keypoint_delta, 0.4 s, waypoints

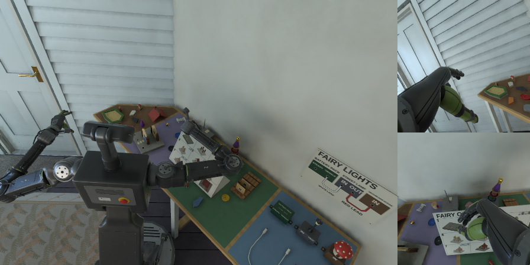R 22 980 1006, -38 79 48, 90 19 39, 5, tips 15 37 124, 24 57 126, 6 57 125, -10 40 66, -21 39 60. L -708 978 1029, 15 74 66, 25 61 -75, 96, tips 15 12 123, 24 -106 124, 6 -106 126, -10 -40 66, -22 -39 59. Base. Camera 2102, 5 70 71, 100 -7 0

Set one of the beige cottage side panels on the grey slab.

R506501496494497500502499503t500500500i500500500m500499500r500500500l500500501 L505497497500500500500500500t500500500i500500500m500501500r500500500l500500499 B460449406
